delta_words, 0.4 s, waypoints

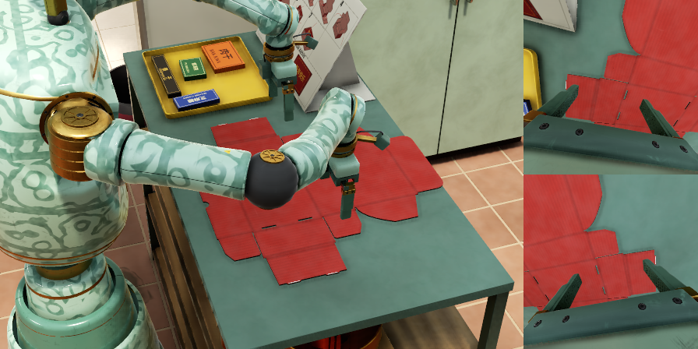R 128 1114 1329, -1 100 8, 29 8 -95, 110. L 25 1120 1661, 2 100 -8, 29 -8 -95, 110. Base. Camera 1228, -1 63 78, 100 2 0

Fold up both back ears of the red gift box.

R right 22 down 57 away 3 close 29 L right 24 down 53 away 7 close 24 B500500500
